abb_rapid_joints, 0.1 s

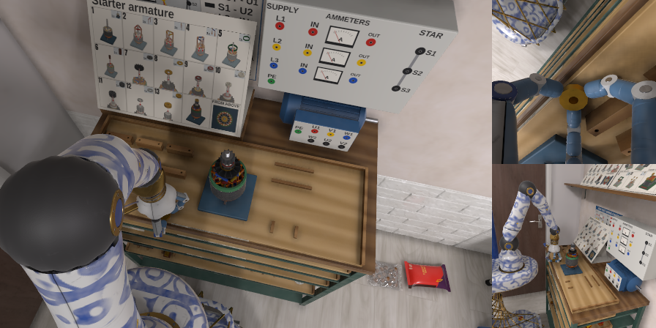R joints 3 15 18 137 -9 29 10, 356 74 14, -1 0 -100, 97 22 -1, 28, tips 0 -22 133, 18 11 133, -20 11 133. Torso joints 506. Base. Camera 120 -158 797, 48 7 -87, 22 -97 4
MoveAbsJ [3.0,15.3,18.2,136.9,-9.3,29.1,9.8], vmax, fine, tool0;
g_MoveTo 28.2;
Set_thumb [0.0,-22.4,133.1];
Set_index [18.4,11.0,133.1];
Set_middle [-19.5,11.3,133.0];
Set_torso [505.6];
Set_base [0.0,0.0,0.0];

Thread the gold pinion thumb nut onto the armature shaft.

g_MoveTo 13.2;
Set_thumb [0.0,-22.4,131.1];
Set_index [16.4,9.0,131.1];
Set_middle [-17.5,10.3,131.0];
Set_base [0.0,0.1,0.0];
